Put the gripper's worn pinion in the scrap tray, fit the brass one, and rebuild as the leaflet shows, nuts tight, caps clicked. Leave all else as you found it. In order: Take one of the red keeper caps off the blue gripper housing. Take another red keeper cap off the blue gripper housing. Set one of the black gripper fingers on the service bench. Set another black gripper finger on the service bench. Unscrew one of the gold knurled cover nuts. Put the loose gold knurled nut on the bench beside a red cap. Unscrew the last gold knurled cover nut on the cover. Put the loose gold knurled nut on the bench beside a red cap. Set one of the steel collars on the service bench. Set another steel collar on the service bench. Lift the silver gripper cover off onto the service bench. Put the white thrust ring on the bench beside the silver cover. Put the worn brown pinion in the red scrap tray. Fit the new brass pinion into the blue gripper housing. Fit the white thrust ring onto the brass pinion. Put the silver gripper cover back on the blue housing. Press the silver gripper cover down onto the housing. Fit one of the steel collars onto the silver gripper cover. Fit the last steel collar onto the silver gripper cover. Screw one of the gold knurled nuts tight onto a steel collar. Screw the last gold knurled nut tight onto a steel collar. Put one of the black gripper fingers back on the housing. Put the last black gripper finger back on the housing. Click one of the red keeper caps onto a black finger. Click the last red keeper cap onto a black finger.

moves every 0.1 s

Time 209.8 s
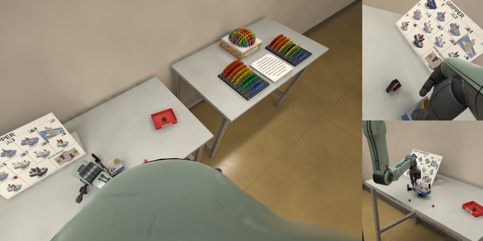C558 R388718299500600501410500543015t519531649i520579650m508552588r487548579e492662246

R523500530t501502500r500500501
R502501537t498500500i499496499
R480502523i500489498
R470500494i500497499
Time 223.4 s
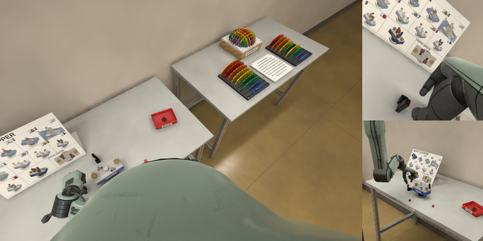C558 R375720288497600504444496583014t519533649i520580650m508552589r487548579e482661245

R490519495t500503499i500497499m500501500
R493522497t501507498i501494498m500500497r500500498
R497518498t500499500i500500501m500501500r500500501
R499511499t500502500i500497500m500500499r500500499
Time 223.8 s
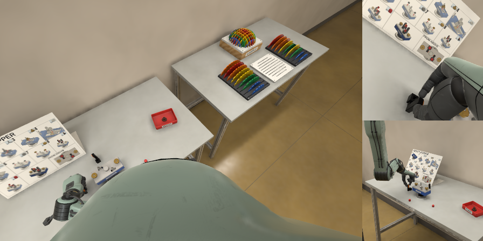C558 R373729287498600504444496583005t520539648i521574649m508552588r487548578e479660246

R500505500t500504499i501495499m500500497r500500497
Rt500499501i500501500m500500501r500500501
Rr500500502
hold
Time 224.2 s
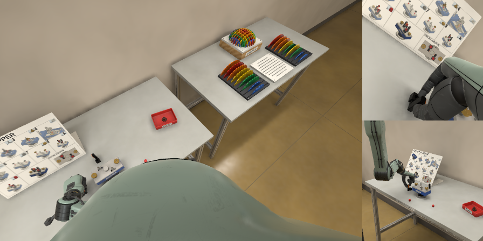C558 R372730287497600504444496583007t520537649i521574650m508552588r487548579e478660246

Rt500501500i500500501
Rt500505500i500496500
Rt500506500i500495500
Rt500505500i501494500
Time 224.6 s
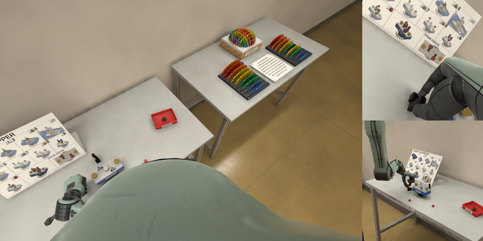C558 R372730287497600504444496583003t520540649i521572650m508553589r487549580e478660246

Rt500505500i501495500
Rt500503499i500497499
Rt501508497i501493497m500500498r500500498
Rt501512495i502488495m500500496r500500496
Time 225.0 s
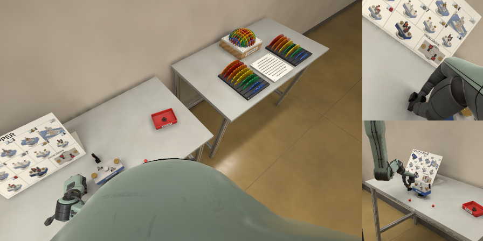C558 R372730287497600504444496583001t520542649i521571650m508553588r487549579e478660246

R500498500t501513496i502487496
R500491500m500500496r500500496
R500482500m500500496r500500497
R501470501r500500497
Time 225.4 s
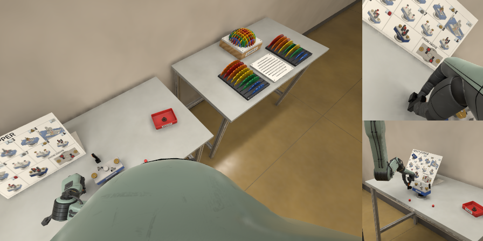C558 R373725287497600504444496583000t519542648i521570650m508553583r487549574e479660246

R502459502499499499500m500500496r500500497
R504452505498499498500
R507451509497500497500m500500496r500501497
R514455516496500496500
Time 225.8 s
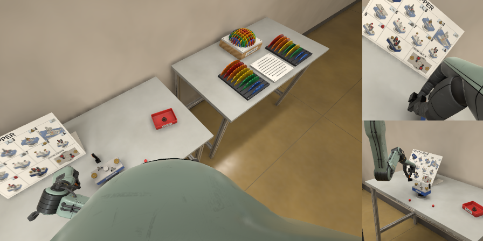C558 R375704290500600500443499582000t519542648i521570650m508553579r487549571e479660247

R520462523496499496500m500500497r500501497
R528477531496499497500t502512496m500501497r500501498
R533491536496500497500
R533502535r500502499
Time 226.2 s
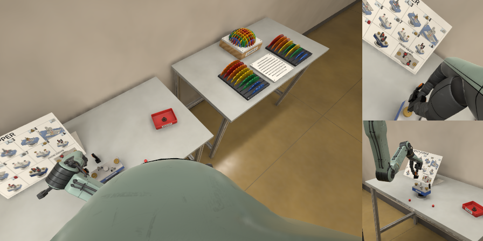C558 R388696303504600495443507582001t520542648i521570650m508554576r487550568e481660249

R528508531499500498500
R517512519
R506513506
R501509500
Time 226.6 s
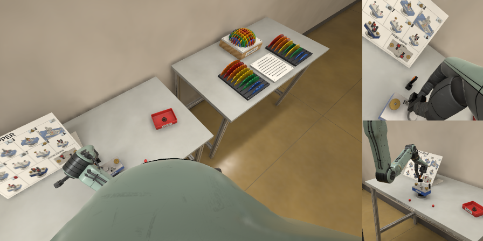C558 R394701310505600494443508581001t520542648i521570650m508554576r487552568e485661250

R500503500
hold
hold
R501501499501500500500
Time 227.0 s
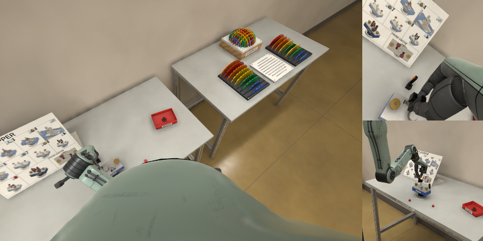C558 R394701310505600494443508582001t520542648i521570650m508554576r487552568e485661250

R501502498503501502500
R501503498
R501504499
R500505500
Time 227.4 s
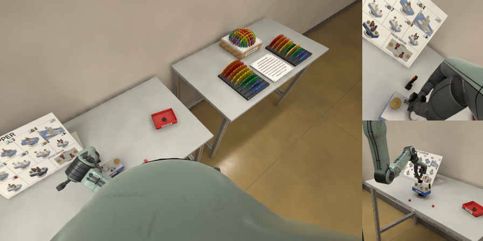C558 R394703310503600497443505582001t520542648i521570650m508554576r487552568e487661248

R499506501
R499505501
R500504500
R500503500501500501500
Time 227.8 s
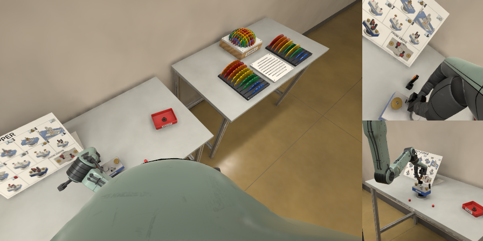C558 R394705310503600497443505582001t520542648i521570650m508554576r487552568e487661248

R501503499502500501500
R502504498503500502500
R503504497504500504500
R503504496505500504500
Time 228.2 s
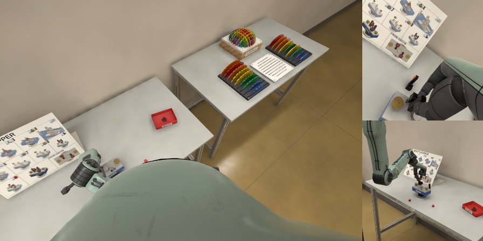C558 R395707309499600502443498582001t520542648i521570650m508554576r487552568e491662246

R503504497504500503500
R501505498502500502500
R500506499501500501500
R500506500501500501500
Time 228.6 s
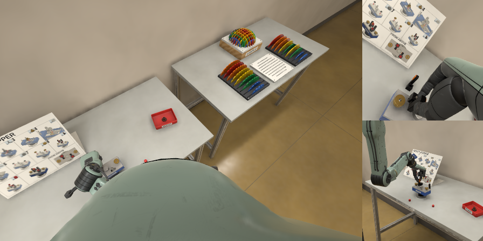C558 R395709309497600505443494582001t520542648i521570650m508554576r487552568e494662244

R500505500
R501505499
hold
R500501500
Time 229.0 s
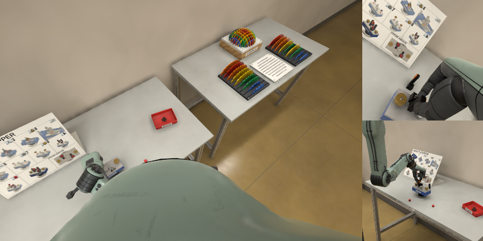C558 R395711308496600505443493582001t520542648i521570650m508554576r487552568e495662244

hold
hold
Rt502509497i502490496
Rt501504499i501496499
Rt499500500i500501500
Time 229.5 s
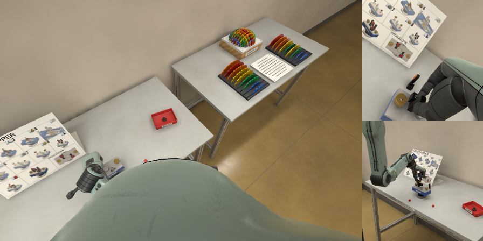C558 R395711309496600505443493582001t520542648i522570650m508554576r487552568e495662244

Rt500499500
R500499500i500501500
R500498500t500499500
R500494500t500498500i499503500
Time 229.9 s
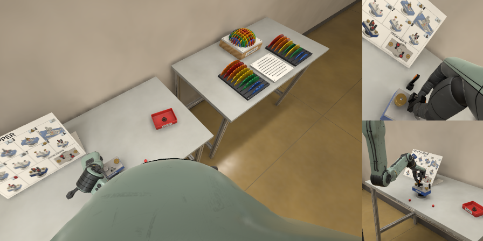C558 R395711309496600505443493582004t520540649i522572651m508554576r487552568e495662244

R500489500t500496500i499504500
R500481501
R498475504t500498500
R489479518m500500502r500498504
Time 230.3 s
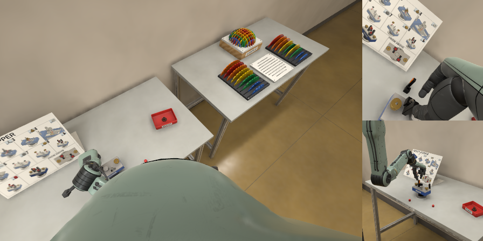C558 R395703309496600505443493582009t520537649i521576651m508554576r487552568e493662245

R480487533m500499508r500497507
R476495541m500499506r500497508
R476500542499501499500m500499509r500499507
R478510538m500500506r500500505
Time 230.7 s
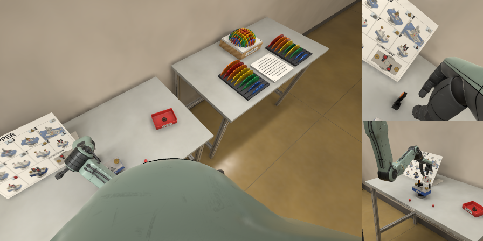C558 R385700325497600504444495582009t519536649i521576651m508553583r487548576e479659254

R481520533m500500506
R486531524r500500502
R491537514500500500500m500500502
R497534507
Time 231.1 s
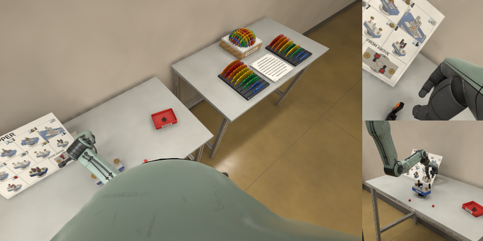C558 R378712336498600503444496583009t520536649i521576651m508553589r487549579e470656262

R499525502
R501514499
hold
hold
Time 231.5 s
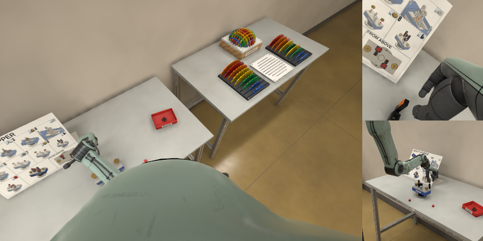C558 R378719337498600503444496583009t520536649i521576651m508553589r487549580e470656263

hold
hold
hold
R495507497500501500500
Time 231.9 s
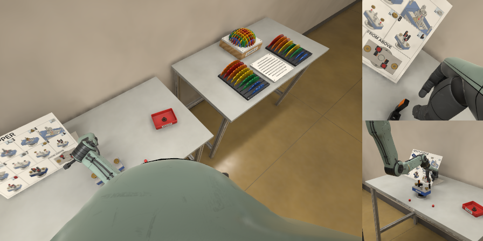C558 R378719337498600504444496583009t520536649i521576651m508553589r487549580e470656262

R491514494
R491520494500501500500
R493522496
R496518497
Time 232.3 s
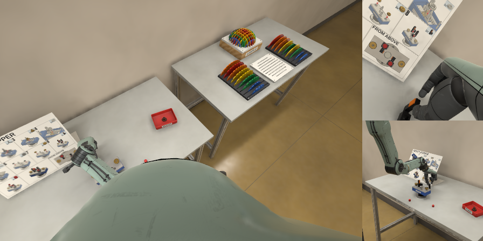C558 R375727335498600503445496583009t520536649i521576651m508553589r487549580e467655263

R499511499
R501505500
hold
hold
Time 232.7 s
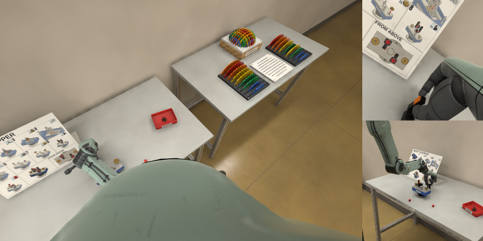C558 R374730335498600504445496583009t520536649i521576651m508553589r487549580e466654263

hold
Rt500501500i500496500
Rt500505500i501493500
Ri501493500
Rt500504500i501493499
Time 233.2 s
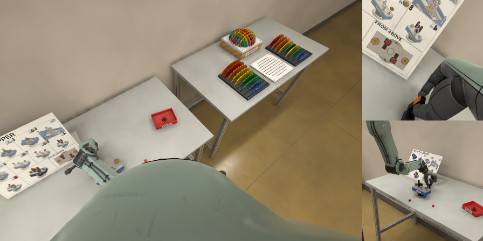C558 R374730334498600504445496583003t520540649i521571651m508553589r487549580e466654263

Rt500500499i500497499
Rt500505499i501493498m500500499r500500499
Rt501510497i502490497m500500496r500500496
Rt501514496i502487496
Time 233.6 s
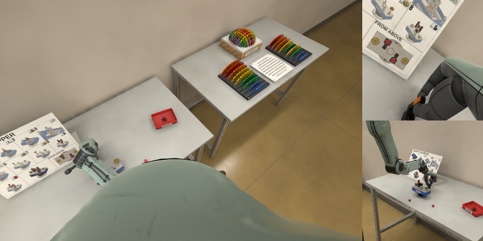C558 R374730334498600504445496583002t520540649i522569650m508553588r487549578e466654263

R500498500m500500496r500500496
R500491500m500500496r500500497
R500482500i502487495m500500496r500500497
R500469500m500500496r500500497
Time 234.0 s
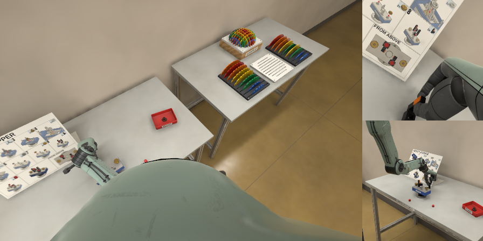C558 R374726334497600504445496584001t519541648i522568650m508553583r487549574e467655263

R502459499501500501500m500500496r500501497
R504452497502500501500
R508450495502499501500m500500497r500501497
R515451492502499502500i502488496m500501497r500501497
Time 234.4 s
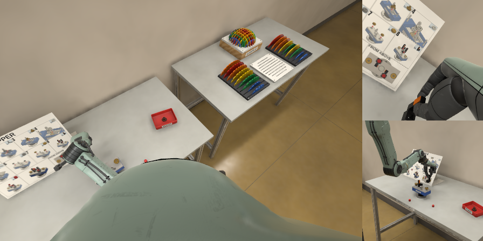C558 R376706333495600506445492583001t519541648i522568650m508553579r487550570e471657260

R522456488503499502500
R532470481503499502500
R540484476502499502500t502513496m500500499r500501499
R545495474502499501500
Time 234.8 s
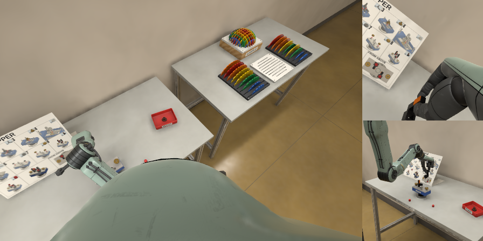C558 R389692326491599511444486582001t519541648i522568650m508554576r487551568e484661251

R545502474502499501500
R538512478
R529520484501500500500
R516521491
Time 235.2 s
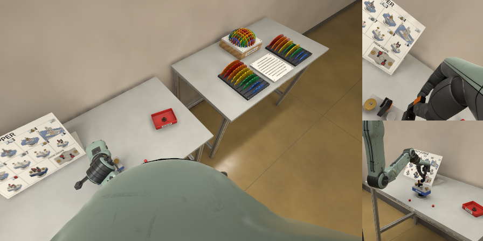C558 R406696317489599513444483581001t519541648i522568650m508554576r487551567e502662240

R505518497
R500510500
hold
R500500500
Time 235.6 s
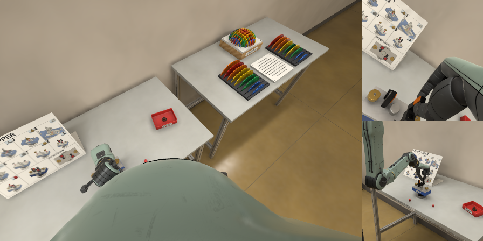C558 R407701316490599513444483581001t519541648i522568650m508554576r487551567e504662238

hold
hold
hold
hold
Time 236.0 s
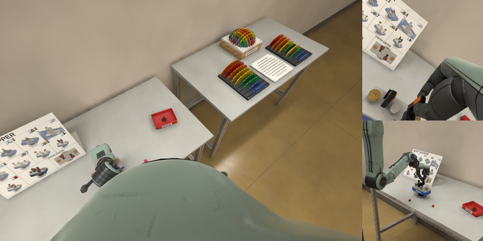C558 R407701316490599513444483581001t519541648i522568650m508554576r487551567e504662238

R500499499
R500499499
hold
hold
hold
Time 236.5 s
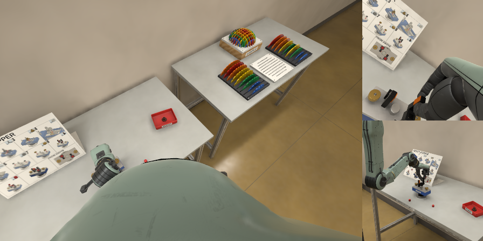C558 R407701316490599513444483581001t519541648i522568650m508554576r487551567e504662238

R499501500499502500500
R499503501499504500500
R500505501
R500505500
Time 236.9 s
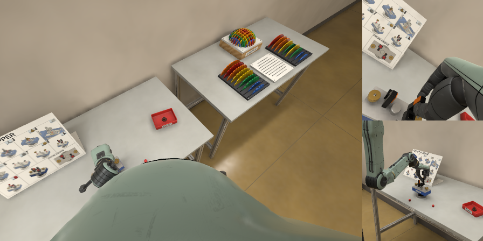C558 R407703316490599513447484583001t519541648i522568650m508554576r487551567e503662239

R501505499
R501505499
R501505499
R500504500
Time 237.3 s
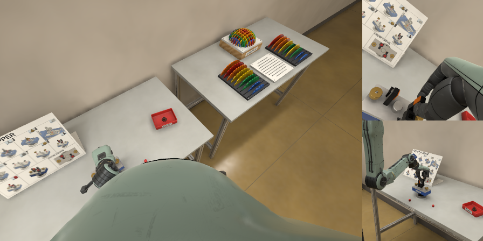C558 R407705316490599513447484583001t519541648i522569650m508554576r487551567e504662238

R500503500500500499500
R499503501499500498500
R498505503496500497500
R498506504495500496500t503512497
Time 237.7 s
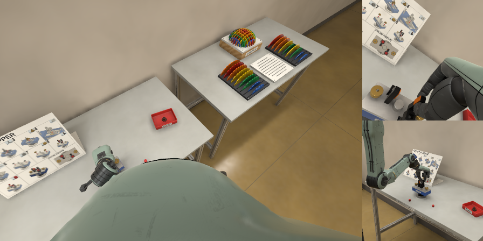C558 R406707317494599509446489584001t519541648i522569650m508554576r487551567e502662240

R497504503496500497500
R498504502496500498500
R499504501
R500504501499500499500
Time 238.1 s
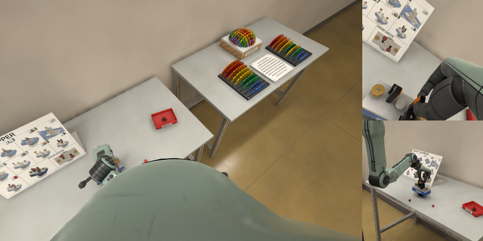C558 R406708317496600505446494584001t520541648i522569650m508554576r487551567e498662242

R500505501
R500505501
R500505500
hold
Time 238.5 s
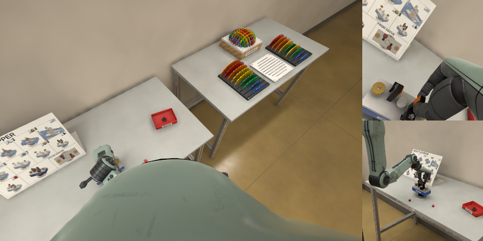C558 R406711317497600505446495584001t520541648i522569650m508554576r487551567e498662242

hold
Rt502511497i502489497
Rt501504499i501495499
Rt500499500i500500499
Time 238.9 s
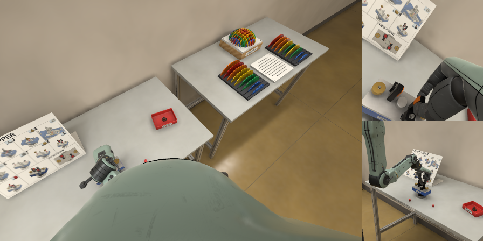C558 R406711317497600505446495584002t520541649i522569651m508554576r487551567e498662242

Ri500500499
R500499500t500499500i499501500
R500498500
R500493500t500498500i499502500
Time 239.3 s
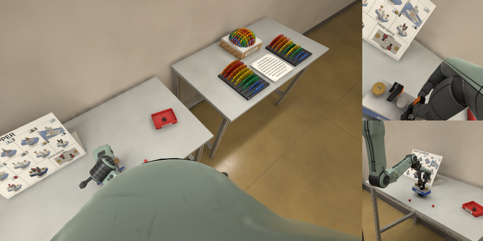C558 R406710317497600505446495584004t520539649i521571651m508554576r487551567e498662242

R501488500t500494500i499506499m500500502r500499502
R507482503500499500500t500495500m500499506r500499506
R515478506500497500500t500497500m500499505r500497508
R526484511499492499500t500501500m500499508r500498508
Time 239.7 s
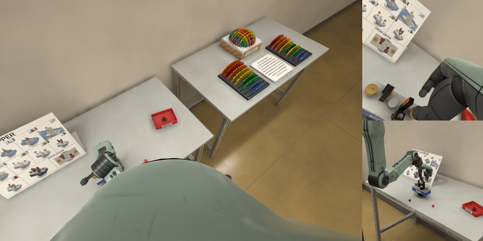C558 R409703319497600505444494583012t520534649i521577650m508553580r487550573e499662241

R535493515499488499500t500501500m500500505r500499506
R538498517499485499500m500501505r500500504
R537499516499483499500m500500503
R535499515500482499500m500500503
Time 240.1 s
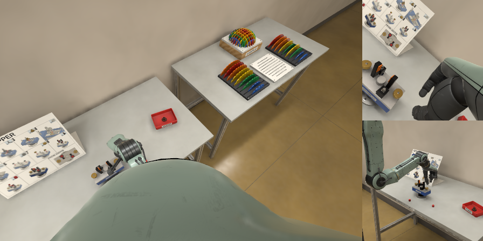C558 R427701326497600502425496566011t520535649i521577650m508553587r487549579e501662238

R533501514500482499500
R532505513500482498500m499500502
R530510513499483498500
R526519511499483498500
